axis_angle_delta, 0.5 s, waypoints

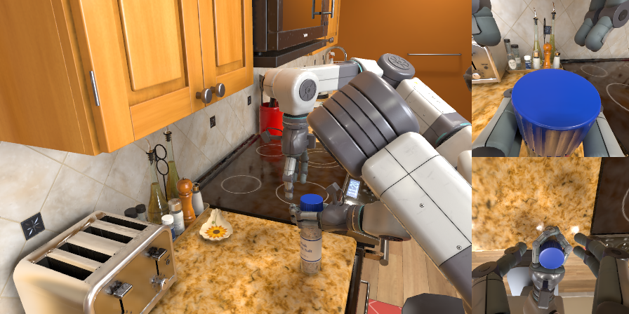R 460 -108 237, 0 0 -100, 1 -100 0, 74, tips 0 -46 145, 12 45 147, -12 45 147. L 463 -117 157, 95 -21 -22, -21 -98 0, 0, tips 0 3 139, 12 3 139, -12 4 140. Camera 282 602 610, 39 -84 -38, -91 -41 -4

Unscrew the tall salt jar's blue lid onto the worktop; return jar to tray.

right position: 0.0 0.0 -0.1; gripper: 7.4; thumb: 0.0 0.0 0.0; index: 0.0 0.0 0.0; middle: 0.0 0.0 0.0
left position: 0.0 0.0 0.0; rotation: 0.69 -0.05 0.72 0.8; gripper: 6.9; thumb: 0.0 4.1 0.6; index: 0.0 -4.6 0.7; middle: 0.0 -4.5 0.7
